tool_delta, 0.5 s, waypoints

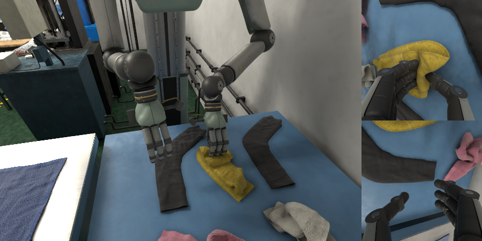R -74 396 366, 14 93 -35, 33 -37 -87, 50, tips 0 -35 145, 23 32 146, 0 33 147, -23 33 146. L 114 512 465, 3 84 -54, -25 53 81, 14, tips 0 16 145, 23 -14 147, 0 -16 147, -23 -15 147. Base. Camera 1378, -1 62 78, 100 2 0

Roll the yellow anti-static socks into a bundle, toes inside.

R500500500500500500501t500499500i500501500m500500500r500500500 L498498504513502500486t500487495i500508497m500509498r500509497 B500500500
